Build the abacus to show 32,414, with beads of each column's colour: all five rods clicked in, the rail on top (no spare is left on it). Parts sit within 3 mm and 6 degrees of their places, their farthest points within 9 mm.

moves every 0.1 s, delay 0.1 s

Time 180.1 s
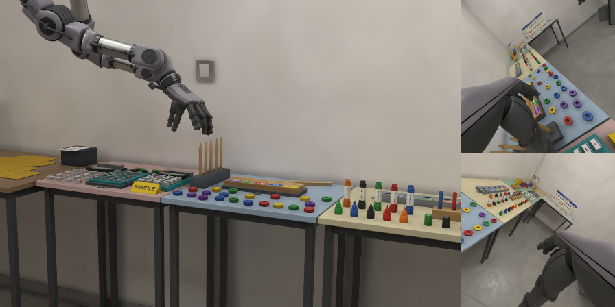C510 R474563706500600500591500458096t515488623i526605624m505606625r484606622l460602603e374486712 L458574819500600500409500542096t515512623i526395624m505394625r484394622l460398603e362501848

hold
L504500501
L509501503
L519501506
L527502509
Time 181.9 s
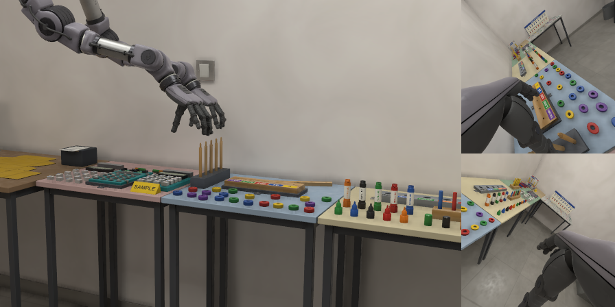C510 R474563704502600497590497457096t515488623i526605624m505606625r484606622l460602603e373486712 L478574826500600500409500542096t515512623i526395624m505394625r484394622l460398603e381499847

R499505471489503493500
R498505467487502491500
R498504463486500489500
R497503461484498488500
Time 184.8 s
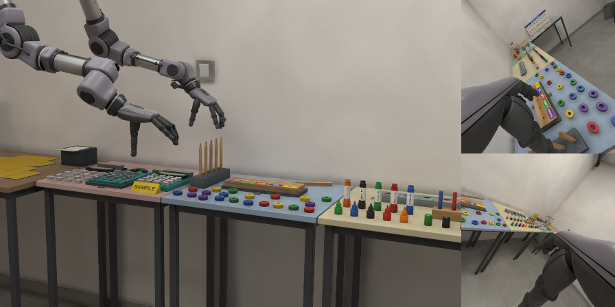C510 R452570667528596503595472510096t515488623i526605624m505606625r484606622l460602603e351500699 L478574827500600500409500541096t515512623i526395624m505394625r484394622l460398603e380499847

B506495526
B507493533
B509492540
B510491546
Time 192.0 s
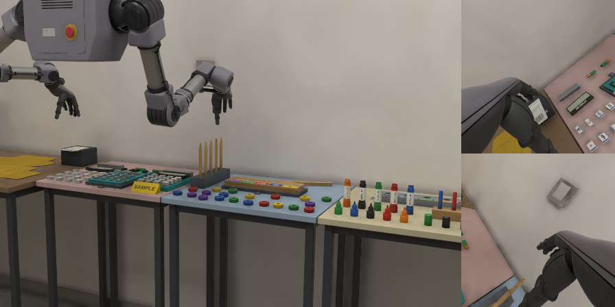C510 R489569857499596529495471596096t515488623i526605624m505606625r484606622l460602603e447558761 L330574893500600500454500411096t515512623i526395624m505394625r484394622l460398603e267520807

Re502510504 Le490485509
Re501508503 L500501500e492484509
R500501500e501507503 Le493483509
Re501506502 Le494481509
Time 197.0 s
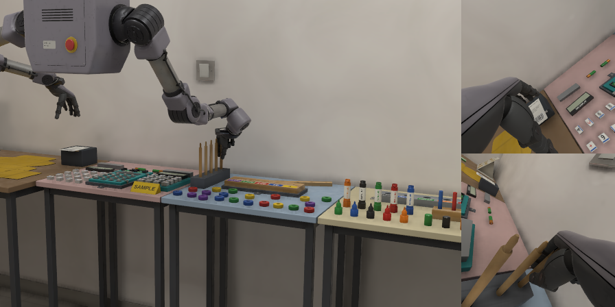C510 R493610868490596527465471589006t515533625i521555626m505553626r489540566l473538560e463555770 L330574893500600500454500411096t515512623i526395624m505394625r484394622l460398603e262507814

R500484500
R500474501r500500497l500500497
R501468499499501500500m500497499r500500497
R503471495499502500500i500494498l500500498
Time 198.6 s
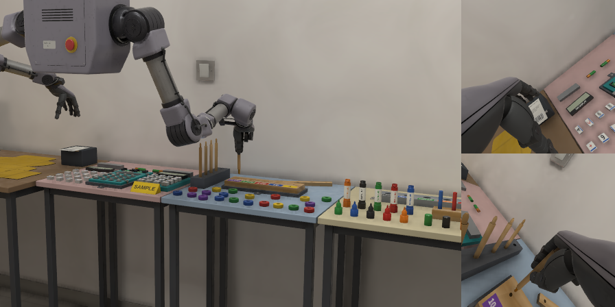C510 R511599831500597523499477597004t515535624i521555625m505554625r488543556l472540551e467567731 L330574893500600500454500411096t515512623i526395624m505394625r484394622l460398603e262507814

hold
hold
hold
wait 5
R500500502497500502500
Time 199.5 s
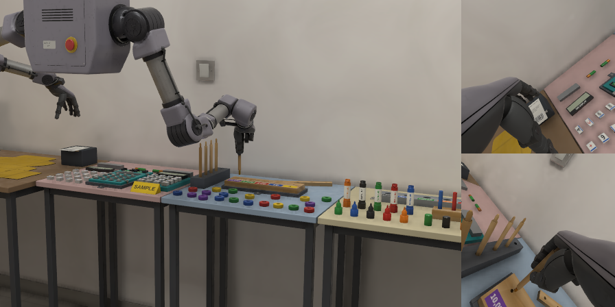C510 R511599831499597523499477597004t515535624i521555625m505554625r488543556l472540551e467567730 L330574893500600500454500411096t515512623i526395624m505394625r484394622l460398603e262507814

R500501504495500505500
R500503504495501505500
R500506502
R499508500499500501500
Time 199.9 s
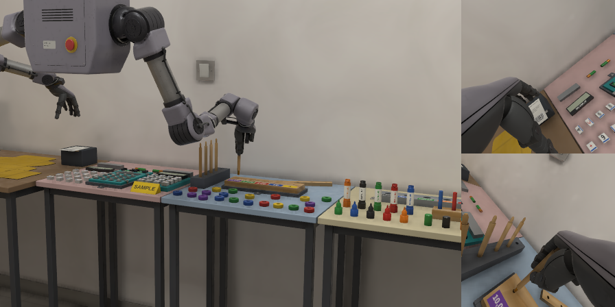C510 R511600832494598518501482598004t515535624i521555625m505554625r488543556l472540551e468566735 L330574893500600500454500411096t515512623i526395624m505394625r484394622l460398603e262507814

R500507500
hold
hold
hold
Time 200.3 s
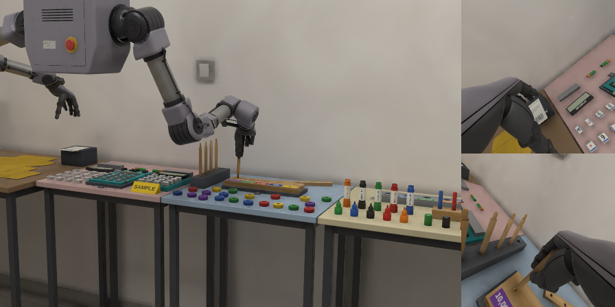C510 R511603832494598518501483598004t515535624i521555625m505554625r488543556l472540551e468566735 L330574893500600500454500411096t515512623i526395624m505394625r484394622l460398603e262507814

R500502500
R500504500
R500504500
R500504500t502508498i500495499m500497499l500501500
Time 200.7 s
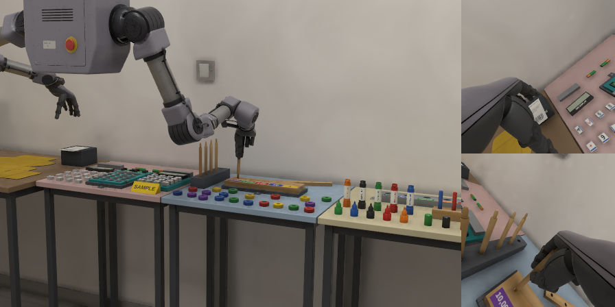C510 R511604832494598518501482598004t515535624i521555625m505554625r488543556l472540551e467566735 L330574893500600500454500411096t515512623i526395624m505394625r484394622l460398603e262507814

Rt500503499i500498499m500499499l500501500
Rt500499500i500500499m500501500l500499500
Ri500500499l500499500
R499502499t500499500i500501500m500501500
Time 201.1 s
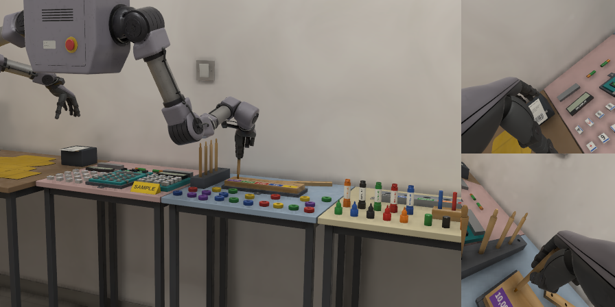C510 R511604832494598518501482598007t515534624i521557625m505555625r488543556l472539551e467566735 L330574893500600500454500411096t515512623i526395624m505394625r484394622l460398603e262507814

Rt500499500m500501500
Rt500496500i500503500m500503500
Rt500493500i501509500m500510500r500499503l500499502
Rt500490500i501514499m500515499r500497506l500499504
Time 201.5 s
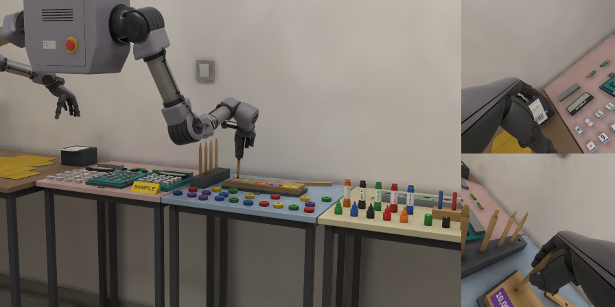C510 R511604832494598518501482598014t515531624i522560625m505559625r488543556l472539551e467566735 L330574893500600500454500411096t515512623i526395624m505394625r484394622l460398603e262507814

Rt500493500i501510500m500511500r500497506l501498505
Rt500497500i500504500m500504500r500498506l500499505
Rt500501501m500499501r500500505l500500504
Ri500498500l500500503
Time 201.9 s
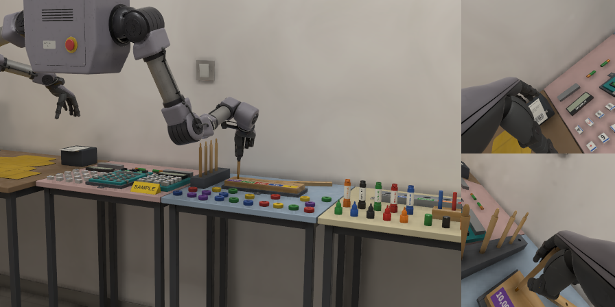C510 R511604832494598518501483598030t515524624i523570625m505569625r489540563l473537557e467566735 L330574893500600500454500411096t515512623i526395624m505394625r484394622l460398603e262507814

Rt500501500i500499500r500500502l500500502
hold
hold
R500504499503500498500t500501500i500499500m500499500
R500507498506500497500
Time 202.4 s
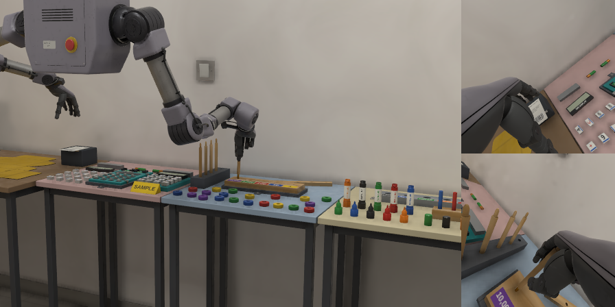C510 R511605832495598519501481598027t515526624i522568625m505568625r489540566l473537559e467567734 L330574893500600500454500411096t515512623i526395624m505394625r484394622l460398603e262507814

R499509497507500496500
R499510497507500496500
R498509497
R498508497501500499500t500503500i500497500m500496500
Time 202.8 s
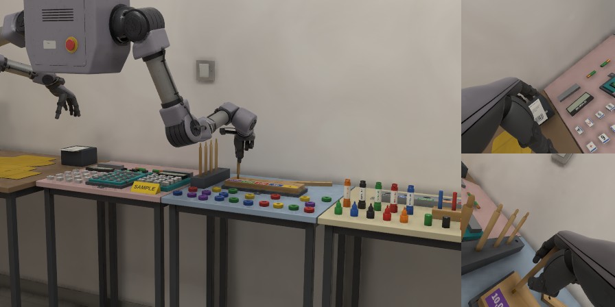C510 R511606832500596528500472596026t515527624i522568625m505567625r489540566l473537559e465567730 L331574893500600500454500411096t515512623i526395624m505394625r484394622l460398603e262507814

R498507497500500500500t500505500i500495500m500495500
Rm500495500
Rt500504500m500495500
Rt500499500i500501500m500495500
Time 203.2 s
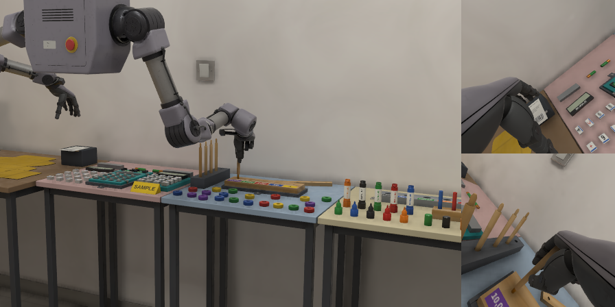C510 R511606831500596529499471596017t515530624i522563625m505562625r489540566l473537559e465568729 L331574893500600500454500411096t515512623i526395624m505394625r484394622l460398603e262507814

Rm500495500
Rm500495500
Rm500495500
Rm500494500
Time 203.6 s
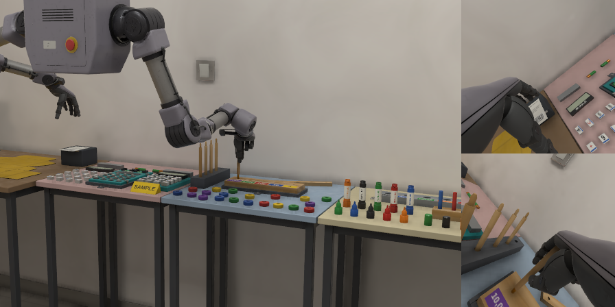C510 R511606831500596529499471596016t515529624i522565625m505555626r489540566l473537559e465568729 L331574893500600500454500411096t515512623i526395624m505394625r484394622l460398603e262507814

Rt500502500i500499500m500499500
Rt501507498i500497499m500499498r500500499l500500499
Rt501511497i500495498m500498497r500500497l500500497
Rt501511497i500495499m500497498
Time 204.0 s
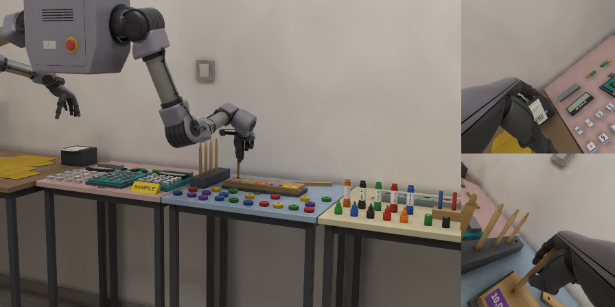C510 R511606831500596529499471596012t515531624i522563625m505553624r489540565l473537559e465568729 L331574893500600500454500411096t515512623i526395624m505394625r484394622l460398603e262507814

Rr500500497
Rr500500497l500500498
Rt501510498i500498500m500498500l500500498
Rr500500497l500500498
Rt502510497i500497499r500501497l500501498
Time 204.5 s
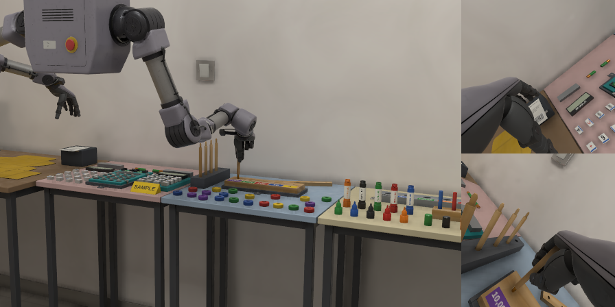C510 R511606831500596528499472596005t514534624i522560625m505549623r489540560l473537555e465568729 L331574893500600500454500411096t515512623i526395624m505394625r484394622l460398603e262507814

hold
R497509500t502511497m500499500r500501498l500501498
R497513499
R497518498i500499500r500501498l500501498
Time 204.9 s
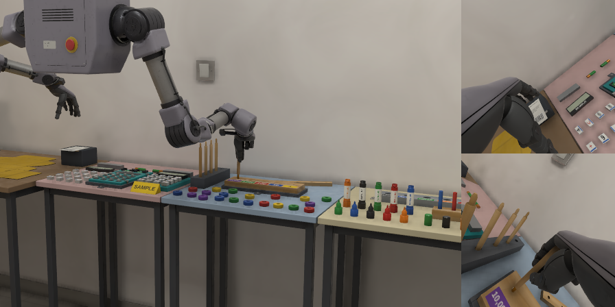C510 R511606831501596529499471596004t514534624i521558624m505548623r488541558l473539552e465568729 L331574893500600500454500411096t515512623i526395624m505394625r484394622l460398603e262507814

R495522496
R494526494
R493529492
R492530492
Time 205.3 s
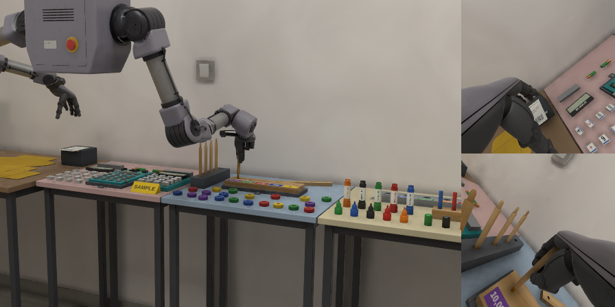C510 R512607832501595530499470595005t513534624i522560624m505548623r488542556l472539551e465568729 L331574893500600500454500411096t515512623i526395624m505394625r484394622l460398603e262507814

hold
R491529491
hold
hold
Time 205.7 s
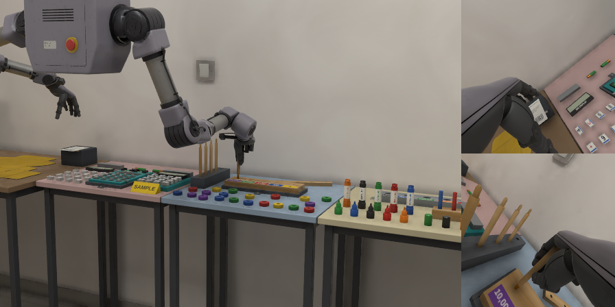C510 R511609831501595530499470595003t511537623i522560624m505549624r488542556l472539551e465568728 L331574893500600500454500411096t515512623i526395624m505394625r484394622l460398603e262507814

R494522494
R494523493
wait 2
R494518495
R495513496
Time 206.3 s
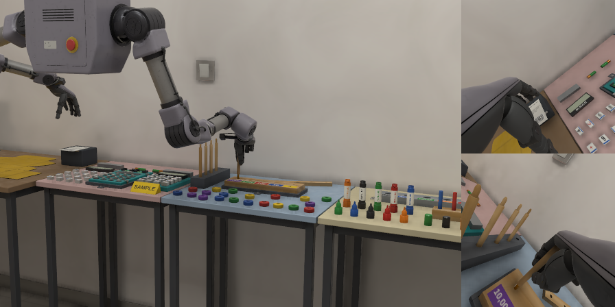C510 R511609831501595530499470595003t511537623i522559624m505549624r488542556l472539551e465568728 L331574893500600500454500411096t515512623i526395624m505394625r484394622l460398603e262507814

R496508498
R497503500
R498502500
hold
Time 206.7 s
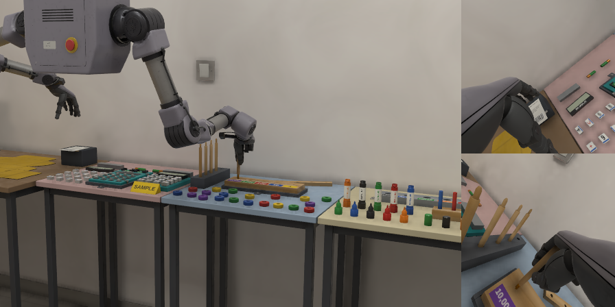C510 R511609831500596528499472596003t511537623i522560624m505549624r488542556l472539551e465568729 L330574893500600500454500411096t515512623i526395624m505394625r484394622l460398603e262507814

hold
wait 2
R499504501
R499505501t504507498i500497499r500501500l500501500
R499506500t504503499i501500500m500504500r500500502l500500501
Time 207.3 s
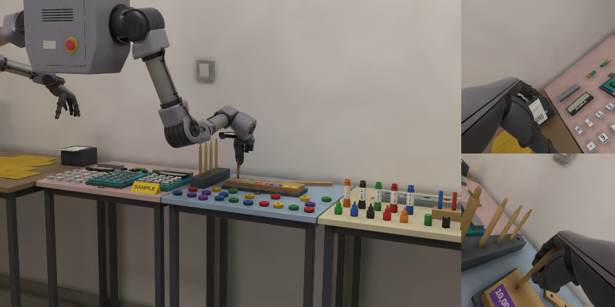C510 R511609831500596528499472596003t512536623i522559624m505549624r488542556l472540551e465568730 L331574893500600500454500411096t515512623i526395624m505394625r484394622l460398603e262507814

Rt503494501i501506501m500513502r500499505l500499504
R498506499t503489501i501510501m500517501r501496508l501497506
R498504499t503489501i501509501m500517501r500498507l501498506
R499499498t502492500i501506500m500513500r500499505l500499505
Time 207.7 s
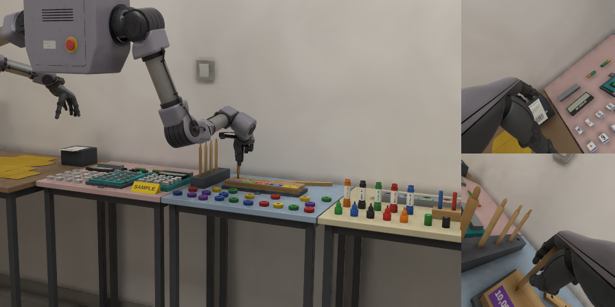C510 R511609832500596529500471596025t515527624i522569625m505566625r489539563l473537557e465568730 L330574893500600500454500411096t515512623i526395624m505394625r484394622l460398603e262507814

R500491498t500497500m500509500
R501475500
R500461501m500501500
R500456501m500499500
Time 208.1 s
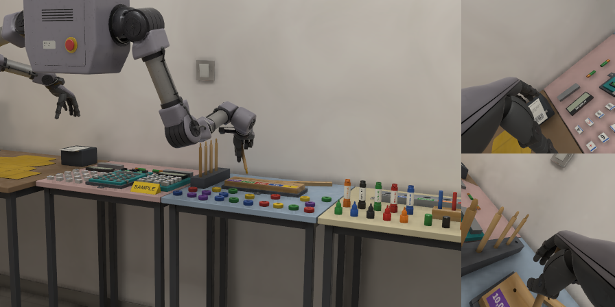C510 R511600831500596528500472596034t515524624i523571625m505574625r489540566l473537560e466567728 L330574893500600500454500411096t515512623i526395624m505394625r484394622l460398603e262507814

R500457500i500499500m500498500
R500468500m500497500
R500481500i500498501
R500491500m500497501
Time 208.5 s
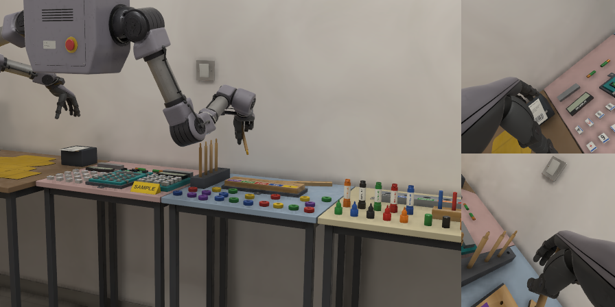C510 R511586831500596528500472596032t515524624i523570625m505572625r489540566l473537560e470566728 L330574893500600500454500411096t515512623i526395624m505394625r484394622l460398603e262507814

hold
Ri500499500m500498500
Rm500498500
hold
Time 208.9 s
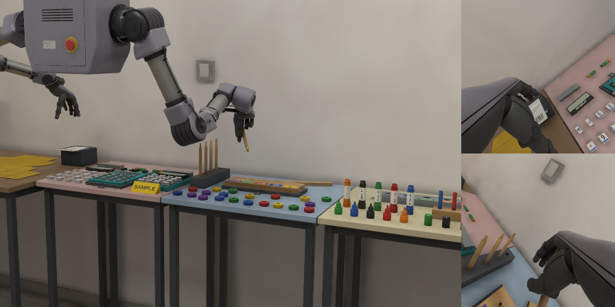C510 R511585831500596528500472596030t515524624i522569626m505570626r489540566l473537560e470566728 L330574893500600500454500411096t515512623i526395624m505394625r484394622l460398603e262507814

Ri500500499m500499500
Lr500504501
Lr502523499l503512505
Lr505557480l509542503
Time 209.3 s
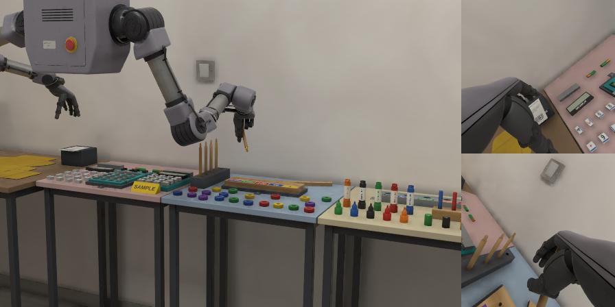C510 R511585831500596528500472596030t515524624i522569625m505568626r489540566l473537560e470566728 L330574893500600500454500411096t515512623i526395624m505394625r484396622l460398603e262507814

Lr504560455l513562480
Lr502539450l509549456
Rm500501499 Ll504522455
Lr500502487
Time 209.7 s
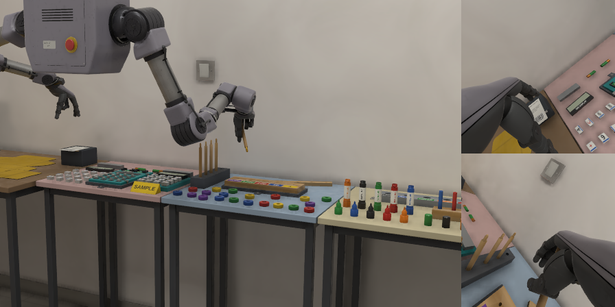C510 R511585831500596528500472596030t515524624i522569625m505568626r489540566l473537560e470566728 L330574893500600500454500411096t515512623i526395624m505394625r489460576l473463576e262507814

Lr500500494
Ll500500497
R498499499500500501500 Lt500498501i500502501m500502500r500499497
R493496497501499502500i500500501 L507502498497499498500t500494501i499505501m500506500
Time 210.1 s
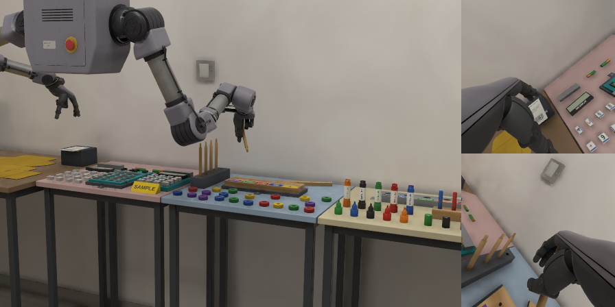C510 R511585831500596528500472596030t515524624i522569625m505570625r489540566l473537560e470566728 L330574893500600500454500411096t515512623i526395624m505394625r489460567l473462560e262507814

R485491494502498505500m500500501 L516503495492499496500t500491501i499509501m500509500
R474485489503496508500 L531506490487500493500t500490501i499510500m500511500
R464480487505495511500 L538506489485501492500t500490500i499510500m500511500
R458481488506494514500 L542506489483501491500t500489500i499510500m500511500
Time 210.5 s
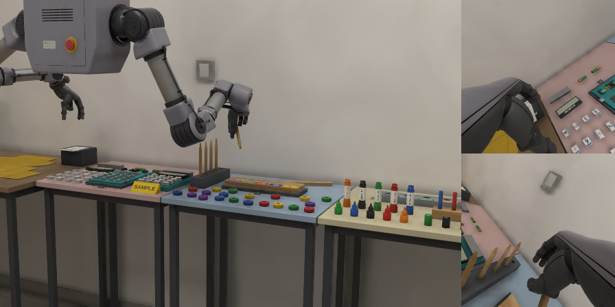C510 R500579828489594533498467594030t515524624i522569626m505570626r489540566l473537560e470566721 L341576889509598484454490412079t515500625i525407625m505406625r489460566l473463559e275536810

R454482490507493516500 L543506488482500490500t500489500i499510500m500511500
R454485495507492517500 L543506488482500490500t500489500i499511500m500511500
R453488499508492518500i500501499 L541507488482500491500t500489500i499511500m500511500
R454491502508492518500 L541507487483500491500t500493500i500502500m500503500
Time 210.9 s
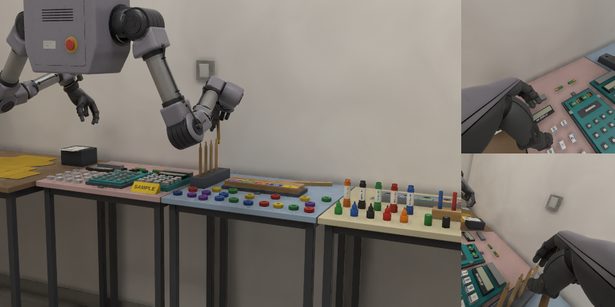C510 R483573825468587538497459591030t515524624i522569626m505570626r489540566l473537560e468566715 L357578884520591463451476416055t515489624i524419626m505418625r489460566l473463559e292550813

R455495504508492518500 L542508486483500491500t500502500i500501500m500501500
R457498508508492518500 L541508484482500491500t500501500i500502500m500502500
R458501511508492519500m500499499 L541508483482500491500t500497500m500504500
R458504514508492518500 L541508481482499490500t501484498i499507499m500507498r500500499l500500499
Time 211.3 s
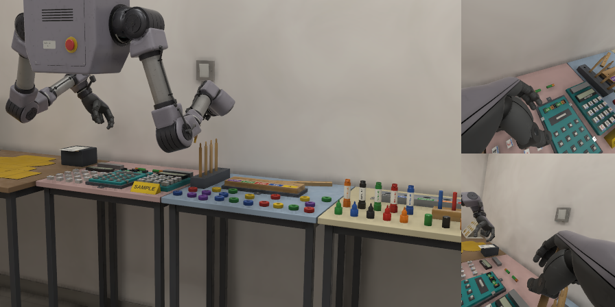C510 R461571828441568543500447585031t515524624i523570625m505570625r489540566l473537560e457570716 L377581875532572439447461425047t515485624i523423626m505423625r489460566l473463559e314560815

R459506515508492518500 L542509479483499490500t500499500i500501500m500501500
R459507517508492518500i500499500 L542510477482500491500t500501500r500500501l500500501
R460507517508492518500 L543510475483500491500i500498500m500498501r500500501l500500501
R461507517507492517500 L542509473483499491500
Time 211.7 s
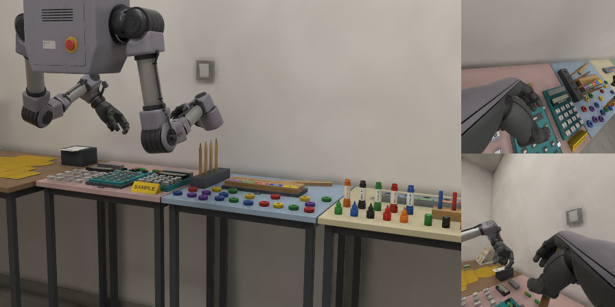C510 R443573835421546541505438579030t515524624i522569625m505569625r489540566l473537560e445572725 L395583866541550424441451436042t515482624i523425626m505425625r489460566l473463560e329564813

R462507516507493516500m500500501 L542510469482499490500
R470506513505494513500 L543510467482500490500
R481504508503496508500i500500501 L543510467483500491500
R493501504502498503500 L541510467484499491500
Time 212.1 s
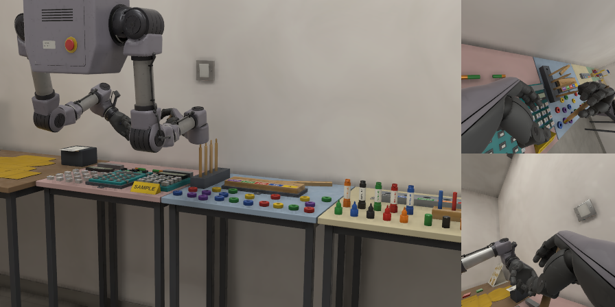C510 R430574840411527537511434574030t515524624i522569625m505569626r489540566l473537560e437572733 L413587852546523414434444450042t515482624i523424625m505425625r489460566l473463560e341568805

R498501501501500501500 L537509469485499492500
Rm500501500 L526507477489500494500
L516504487494500497500
L507502495
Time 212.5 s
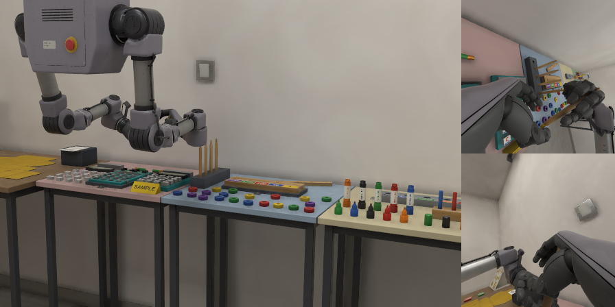C510 R430574840411526537511433574030t515524624i522569626m505569626r489540566l473537560e436572733 L424589842548504412429443459042t515482624i523424625m505425625r489460566l473463560e348569800

Ri500501499
Rm500500499 L500500500500500500500
hold
Rm500499499
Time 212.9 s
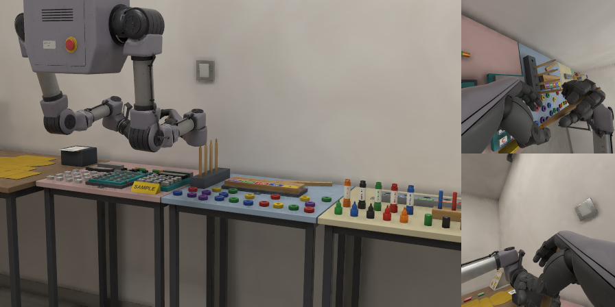C510 R430574840411526537511433574031t515524624i523570625m505570625r489540566l473537560e436572733 L426589841548503412429443459042t515482624i523424625m505425625r489460566l473463560e350569799

hold
Rm500499500
hold
Rm500500501 L500500499t500497500i500502500m500502500
Ri500500501 L503500495t500494500i500504500m500505500
L506501491i500504500
L508502488t500496500i500504500m500505500
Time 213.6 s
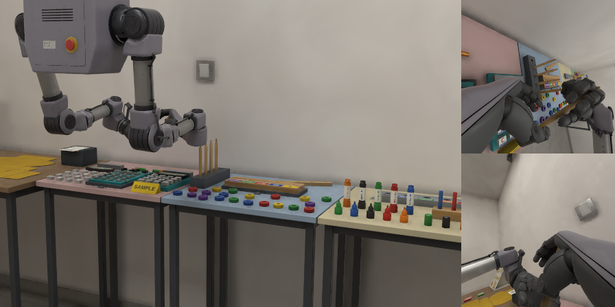C510 R430574840411526537511433574031t515524624i523570626m505569626r489540566l473537560e436572733 L426589840548503412429443459036t515478624i523427625m505428625r489460566l473463560e350569798

Ri500499500 L509502486t500499500i500502500m500501500
L509502487t500490498i500505499m500505498r500500499l500500499
L507501490t500499500i500501500m500502500r500500499l500500499
Lt500496500i500502500m500502500
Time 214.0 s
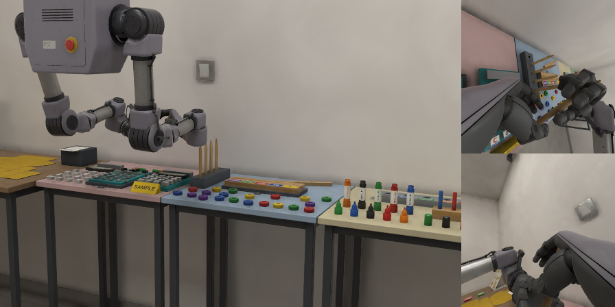C510 R430574840411526537511433574030t515524624i522569626m505569626r489540566l473537560e436572733 L430590834548503412429443459024t515471623i522432625m505433624r489460566l473462559e354570792

Ri500500499 Lt501488497i499506499m500506499r500500498l500500498
L500500500t500502500i500501500m500499500r500500501l500500501
Lm500498501r500500501
hold
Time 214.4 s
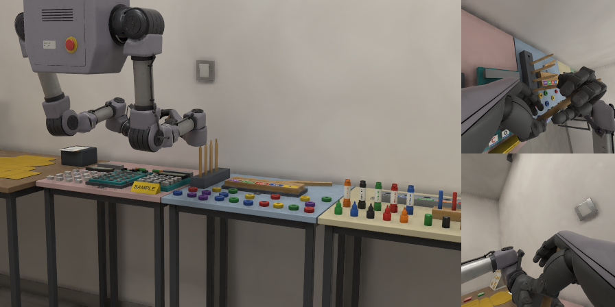C510 R430574840411526537511433574030t515524624i522569625m505569626r489540566l473537560e436572733 L430590834548503412429443459022t516471623i522434625m505433625r489460566l473463559e354570792

hold
Rm500500499 L501500498m500501500
L502500497t500496501i500503501m500504500
Ri500500501 Lm500505500
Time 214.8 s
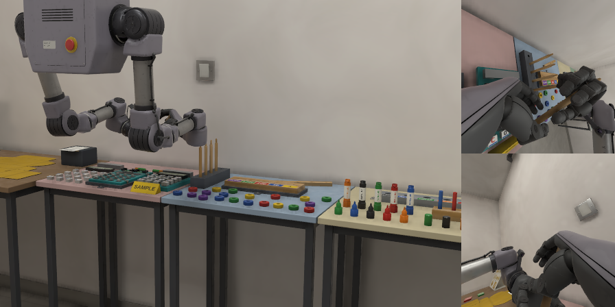C510 R430574840411526537511433574030t515524624i522569625m505569625r489540566l473537560e436572733 L431590833548503412429443459026t515474624i522433625m505433625r489460566l473463560e355570791

Lt500496500i500504500m500505500
L500500500t500495500i499506500m500506500
Rm500500501 Lt500495500i499507500m500506500
Ri500501500 Lm500506500
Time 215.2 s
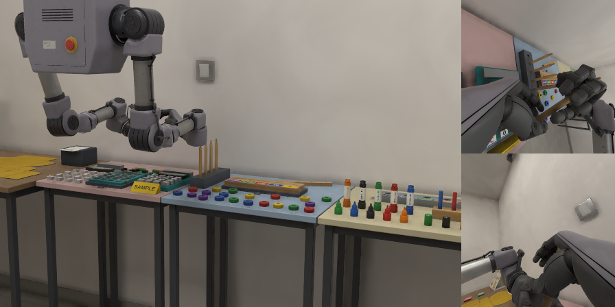C510 R430574840411526537511433574030t515524624i522569626m505570625r489540566l473537560e436572733 L431590833548503412429443459013t515468625i522439626m505441626r489460566l473462560e355570791

Lt500495500i499507500m500506500
Lt500499499i499507499m500501499
Lt500497499m500502499
R500499500 Lt501483494i499507497m500508496r500500499l500500499
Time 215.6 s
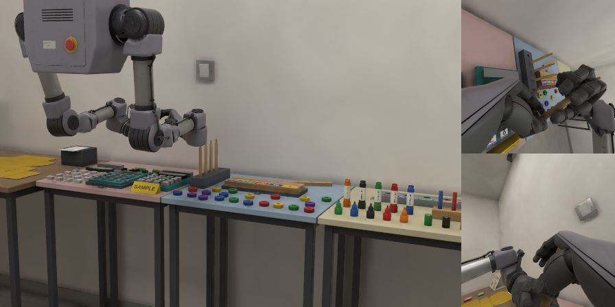C510 R430574840411526537511433574031t515524624i523570626m505570626r489540566l473537560e436572733 L431590833548503412429443459009t515468625i521445626m505443625r489460566l473463560e355570791

R501498501i500500499 Lt503468487i499513494m500515493r500500497l500500497
R502496501 Lt505459479i498519490m500519489
R504493502 Lr500500497
R505491502 Lt506462480r500500497l500500498
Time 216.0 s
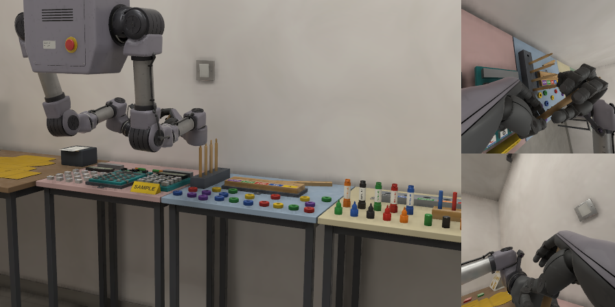C510 R430573841411526537511433574030t515524624i523570625m505569626r489540566l473537560e437572733 L431590833548503412429443459005t514465624i521445625m505444625r489460563l473463557e355570791

R505492503 Ll500500498
R505492503i500499500m500499499 Lr500500497l500500498
R505492503 Li498520491r500499497l500500498
R504492502i500500501m500500499
